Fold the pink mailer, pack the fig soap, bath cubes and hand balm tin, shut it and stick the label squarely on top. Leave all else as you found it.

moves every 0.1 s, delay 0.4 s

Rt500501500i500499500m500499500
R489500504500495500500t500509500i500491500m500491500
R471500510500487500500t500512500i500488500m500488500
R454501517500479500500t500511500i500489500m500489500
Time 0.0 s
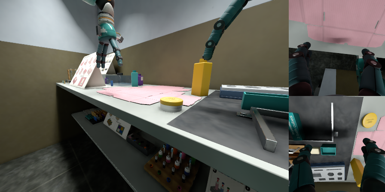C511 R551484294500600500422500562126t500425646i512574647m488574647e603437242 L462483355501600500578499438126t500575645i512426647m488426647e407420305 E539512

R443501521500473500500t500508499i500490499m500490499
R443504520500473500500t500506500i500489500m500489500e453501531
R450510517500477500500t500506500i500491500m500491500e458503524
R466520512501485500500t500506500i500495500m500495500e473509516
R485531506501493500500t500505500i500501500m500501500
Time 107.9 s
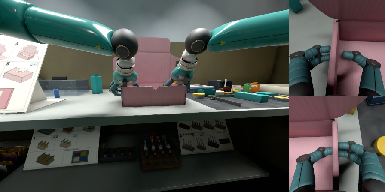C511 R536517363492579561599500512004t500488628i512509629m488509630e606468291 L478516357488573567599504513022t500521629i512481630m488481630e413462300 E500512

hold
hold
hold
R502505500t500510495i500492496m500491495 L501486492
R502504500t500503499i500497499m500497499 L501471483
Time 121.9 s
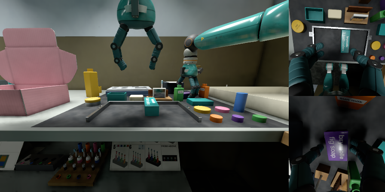C511 R553519369500599511534510407068t500457646i512541647m488542647e591463299 L495488319500597526600500500067t500543646i512459647m488458647e422444300 E500512

Rt500505500i500495500m500495500
Rt500505500i500495500m500495500
Rt500505500i500495500m500495500
Rt500505500i500495500m500495500
Rt500505500i500495500m500494500
Rt500501500i500499500m500499500
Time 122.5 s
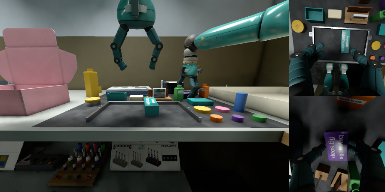C511 R553519369500599511534510407056t500463646i512536647m488536647e591463299 L495488319500597526600500500067t500543646i512459647m488458647e422444300 E500512

Rt500506499i500496499m500495499
Rt500512497i500492498m500492498
Rt500515496i500489497m500489497
R500499500t500514497i500490498
R500487500t500514497i500489498m500489498
R500471499
R500458499
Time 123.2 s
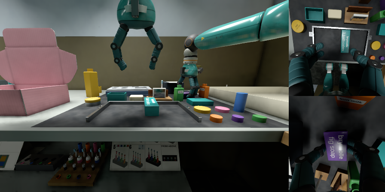C511 R553519369500599510534510407048t500467645i512532647m488532647e591463299 L495488319500597526600500500067t500543646i512459647m488458647e422444300 E500512

R501453498
R501454495500501499500
R501459489500502500500 L501501500
R502469476499505500500 L508513503
R503479462499508500500 L517528507500499500500
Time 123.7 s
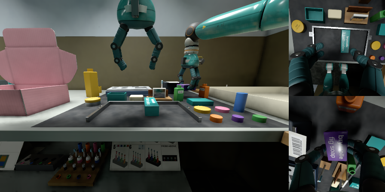C511 R553503369500599511534510407047t500467645i512532647m488532647e590456298 L495488319500597526600500500067t500543646i512459647m488458647e422444300 E500512

R503488452500511500500e535489477 L523536510501498500500
R504493445500512500500e536490474 L524536510501498500500
R503495442499512500500 L515524506
R503495442499513501500 L506508502
R503496449499511501500
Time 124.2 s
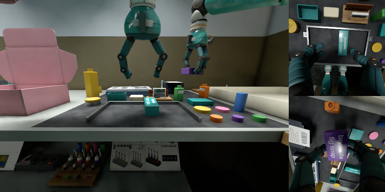C511 R554488353501599511523510403047t500467645i512532647m488532647e600447291 L501498322499597526600501502067t500543646i512459647m488458647e427449303 E500512

R502497459498509501500 L500500500
R501499476498506500500
R500500491
hold
hold
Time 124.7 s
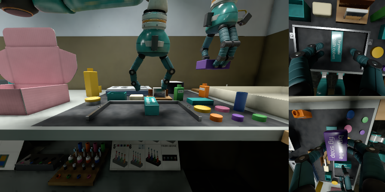C511 R556485325503599511502511401047t500467645i512532647m488532647e615444279 L505504323499597526600500503067t500543646i512459647m488458647e431453304 E500512

hold
hold
L500511499t500499500
L500522499t500497500i500503500m500503500
L500524499
L500521500t500497500i500503500m500503500
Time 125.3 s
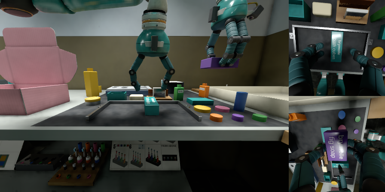C511 R557485323504599510500510400047t500467645i512532647m488532647e615444278 L505504323499597526600500503067t500543646i512459647m488458647e431453304 E500512

L500520500
L500518500t500493499i500506500m500505500
L500511500t500498500i500502500m500502500
L500504500t500493499i500506499m500506499
Lt500501500i500499500m500501500
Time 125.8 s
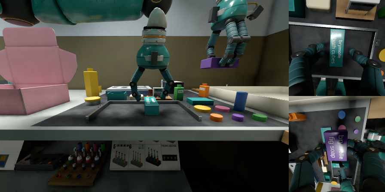C511 R557485323504599510500510400047t500467645i512532647m488532647e615444278 L505514323499597526600500503062t500540646i512461647m488461647e431459305 E500512

Li500499500
Lt500497500i500504500m500504500
Li500505500m500505500
Lm500505500
Lt500496500i500505500m500505500
Lt500496500i500505500m500505500
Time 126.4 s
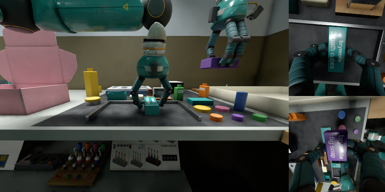C511 R556485323504599510500510400047t500467645i512532647m488532647e615444278 L505518323499597526600500503054t500536645i512465646m488465647e431461305 E500512

Lt500496500m500505500
Lt500496500i500505500m500505500
Lt500496500m500500501
Lt500499500i500501500m500501500
Lt500494499i500504499m500505499
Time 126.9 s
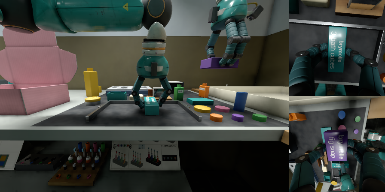C511 R557485323504599510500510400047t500467645i512532647m488532647e615444278 L505518323499597526600500503040t500529645i512472646m488472646e431461305 E500512

Lt500489497i500508498m500510497
Lt500487496i500510497m500511497
L500497500t500486496i500511497m500512497
L500482500m500511497
L500464500e500477498
L500451500
L500447500
L500450500
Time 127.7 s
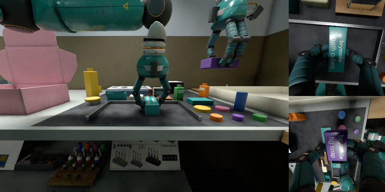C511 R557485323504599510500510400047t500467645i512532647m488532647e615444278 L505515323499597526600500503035t500527645i512475646m488475647e431459305 E500512

L500458500500499500500
L500475500
L500491500500500500500
R500500500
hold
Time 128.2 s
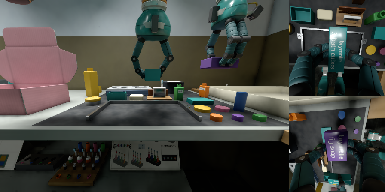C511 R557485323504599510500510400047t500467645i512532647m488532647e615444278 L505490323499597526600500503035t500527645i512475646m488475647e432445303 E500512

hold
B500502500
B499504500
B499507500
B499510500
B498513500
B498515499
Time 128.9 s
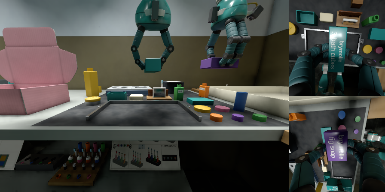C511 R557485323504599510500510400047t500467645i512532647m488532647e615444278 L505487323499597526600500503035t500527645i512475646m488475647e432444302 E500512

B498518499
L500499500 B497520500
B497523500
B497525499
B496527499
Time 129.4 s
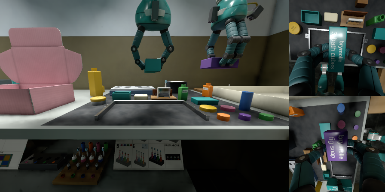C511 R557485323504599510500510400047t500467645i512532647m488532647e614444278 L505487323499597526600500503035t500527645i512475646m488475647e431444302 E500512

B496529499
B496531499
B496533499
B495535500
B495536500
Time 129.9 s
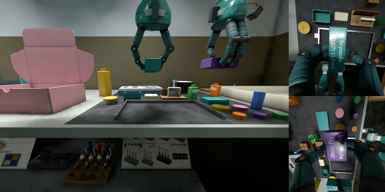C512 R557485323504599510500510400047t500467645i512532647m488532647e614444278 L505487323499597526600500503035t500527645i512475646m488475647e431444302 E500512

B495537499
B495538499
B495538499
B495539499
B495540499
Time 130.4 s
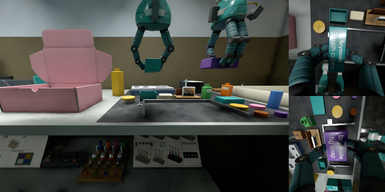C511 R557485323504599510500510400047t500467645i512532647m488532647e613444278 L505487323499597526600500503035t500527645i512475646m488475647e430444302 E500512

B495540499
B495539499
B495539499
B495539499
B495538499
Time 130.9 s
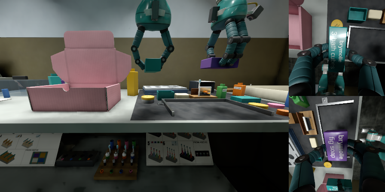C511 R557485323504599510500510400047t500467645i512532647m488532647e613444278 L505487323499597526600500503035t500527645i512475646m488475647e430444302 E500512

B495537499
B495536500
B495535500
B496534499
B496532499
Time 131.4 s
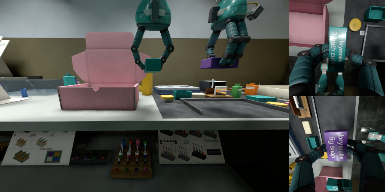C511 R557485323504599510500510400047t500467645i512532647m488532647e614444278 L505487323499597526600500503035t500527645i512475646m488475647e430444302 E500512

B496529499
B496527499
B497526499
B497524500
B497521500
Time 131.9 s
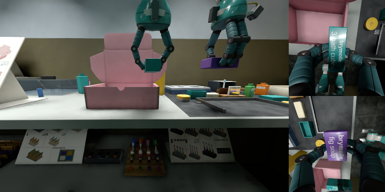C511 R557485323504599510500510400047t500467645i512532647m488532647e614444278 L505487323499597526600500503035t500527645i512475646m488475647e431444302 E500512

B497518500
B498516499
B498514499
B499511500
B499508500
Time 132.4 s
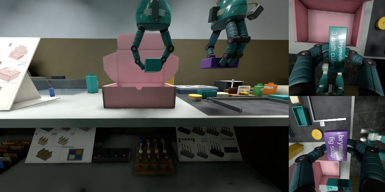C511 R557485323504599510500510400047t500467645i512532647m488532647e615444278 L505487323499597526600500503035t500527645i512475646m488475647e432444302 E500512

B499505500
hold
hold
hold
hold
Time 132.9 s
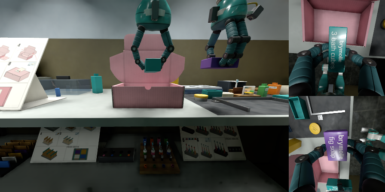C511 R557485323504599510500510400047t500467645i512532647m488532647e615444278 L505487323499597526600500503035t500527645i512475646m488475647e432444302 E500512

hold
L500502516500501500500
L501504533
L501508545500502500500
L501512547
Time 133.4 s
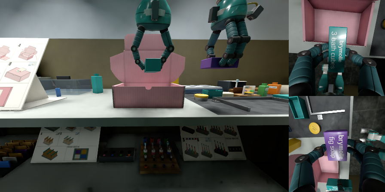C511 R557485323504599510500510400047t500467645i512532647m488532647e615444278 L505487323499597526600500503035t500527645i512475646m488475647e432444302 E500512

L500527534501502500500
L501541518
L500545507
L500540501
L500530499
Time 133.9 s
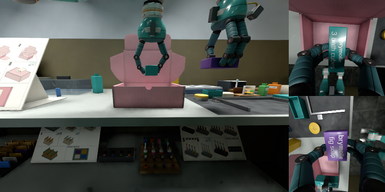C511 R557485323504599510500510400047t500467645i512532647m488532647e615444278 L506492342500597525600500501035t500527645i512475646m488475647e436449304 E500512

L500521499
L500515499
L500513499
L500507500
hold
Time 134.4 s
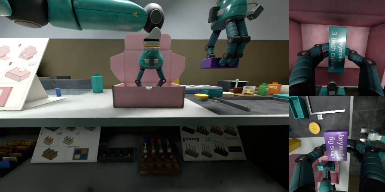C511 R557485323504599510500510400047t500467645i512532647m488532647e615444278 L506513345500597526600500500035t500527645i512475646m488475647e435459305 E500512

hold
L500500500t500490497i500507498m500508498
Lt500497499i500503499m500503499
Lt500501500i500499500m500499500
Lt500502500i500498500m500498500
Lt500503500i500497500m500497500
Lt500504500i500496500m500496500
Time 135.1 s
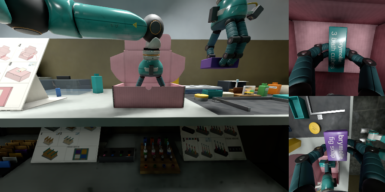C511 R557485323504599510500510400047t500467645i512532647m488532647e615444278 L506517345500596526600500500036t500528645i512474646m488474647e435462305 E500512

Li500496500m500496500
hold
L500497500m500498500
L500483500t500501500
L500466500
L500451498
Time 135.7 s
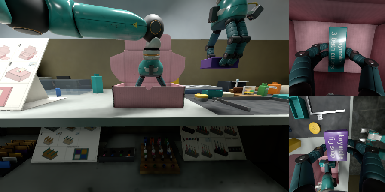C511 R557485323504599510500510400047t500467645i512532647m488532647e615444278 L506517345500596526600500500046t500532645i512469646m488469647e435461305 E500512

L498447496t500501500i500498500m500499500
L487454491501500500500
R497500501 L472466486502500500500t500501500i500499500m500499500
R484501504 L456477486504500500500
R469502508 L446483487505500500500
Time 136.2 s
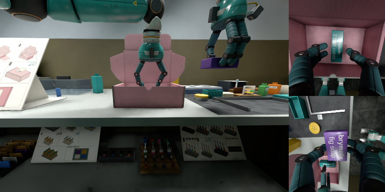C511 R557485323504599510500510400047t500467645i512532647m488532647e615444278 L505498344500596526600500500048t500533645i512468646m488468647e435452304 E500512

R455504512 L442486488504500500500
R445505515 L442486489504499500500e446493475
R440505516 L443486489505499500500e448492470
R440505516 L445485488505500500500
R440505516 L453488490504500501500
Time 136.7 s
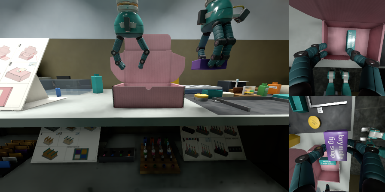C511 R545487326504599509500509400047t500467645i512532647m488532647e607445286 L482485337501594534600500499049t500534645i512467646m488467647e411446297 E500512

R440506516 L464491493503500501500
R441505517 L480495496
R443505516
R452504513 L500500500
R463503510
